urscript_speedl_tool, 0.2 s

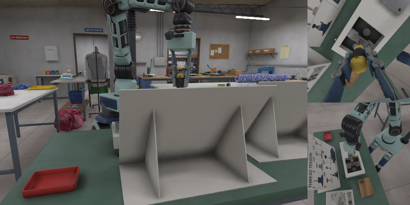R 107 64 744, 0 100 0, -90 0 43, 31. Base. Camera 318, 0 20 98, 100 0 0

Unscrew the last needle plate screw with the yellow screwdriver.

speedl(in_tool([0.029, -0.024, -0.003, -0.03, 0.03, 2.07]), a=5)
rq_move(255)
set_base([0.000, 0.000, 0.00])
